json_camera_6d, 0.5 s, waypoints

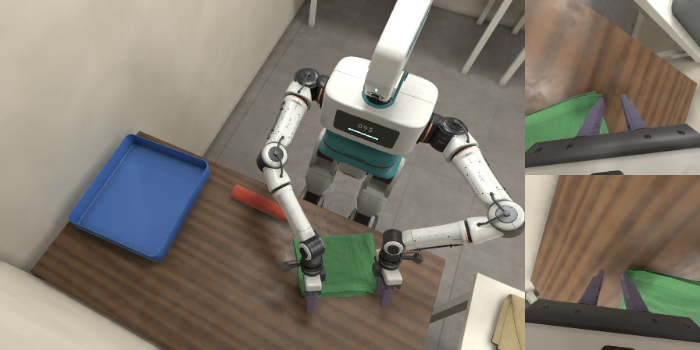R 160 432 1282, 4 82 57, -3 -57 82, 40. L 405 414 1286, 4 82 57, 3 57 -82, 40. Base. Camera 1371, -2 -48 -87
{"right": {"position": [0.160, 0.432, 1.282], "rotation": [-0.999, 0.052, 0.000, -0.030, -0.567, 0.823], "gripper": 0.040}, "left": {"position": [0.405, 0.414, 1.286], "rotation": [0.999, -0.053, 0.005, 0.034, 0.567, -0.823], "gripper": 0.040}, "base": [0.000, 0.000, 0.000]}

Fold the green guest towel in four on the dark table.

{"right": {"position": [0.162, 0.416, 1.256], "rotation": [-0.994, 0.100, -0.049, -0.096, -0.552, 0.828], "gripper": 0.040}, "left": {"position": [0.405, 0.401, 1.259], "rotation": [0.998, -0.002, -0.060, -0.049, 0.556, -0.830], "gripper": 0.040}, "base": [0.000, 0.000, 0.000]}
